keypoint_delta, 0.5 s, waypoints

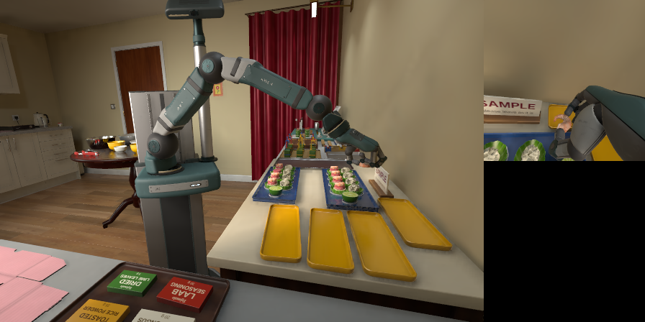R 374 203 710, 27 92 27, 71 0 -70, 17, tips 17 24 107, 17 68 108, 6 44 67. Base. Camera 314, -1 23 97, 100 4 0

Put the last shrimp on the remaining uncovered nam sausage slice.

R500500500503500497497500504t499501499i500497499m500500500 B584511651
